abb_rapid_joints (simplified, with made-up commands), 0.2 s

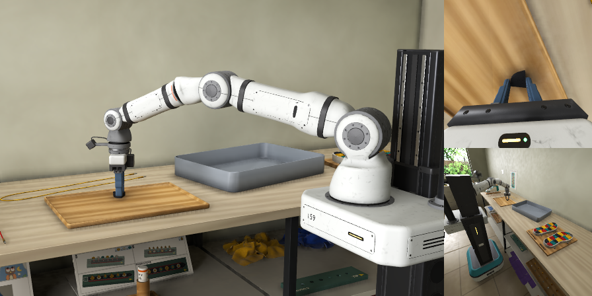R joints 59 73 40 0 67 -32, 450 -640 28, 1 0 -100, -44 -90 0, 34. Torso joints 507. Base. Camera 1008 998 492, -48 -86 -19, -87 49 1
MoveAbsJ [58.7,72.7,40.2,0.3,67.0,-32.5], v10, fine, tool0;
g_MoveTo 33.5;
Set_torso [506.6];
Set_base [0.0,0.0,0.0];

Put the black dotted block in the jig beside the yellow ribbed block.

MoveAbsJ [58.8,72.3,40.1,0.3,67.4,-32.5], v20, fine, tool0;
g_MoveTo 29.4;
